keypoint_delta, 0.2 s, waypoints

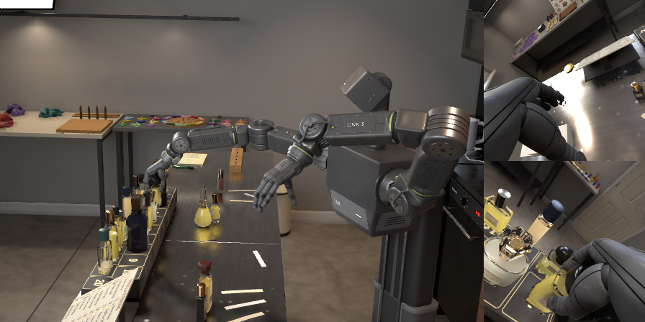R -301 723 2094, 1 100 0, -100 1 4, 25, tips 13 20 105, 17 58 106, 3 57 106, -11 57 102, -24 51 92. L 92 503 1368, 0 100 0, 93 0 38, 81, tips 13 10 103, 18 -89 104, 3 -89 105, -11 -90 102, -24 -88 86. Base. Camera 1810, 1 28 96, 100 -2 0

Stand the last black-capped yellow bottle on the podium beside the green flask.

R496522502482500502512499501t500513497i500492498m500494498r500499499l500500500 L501499500 B500500500
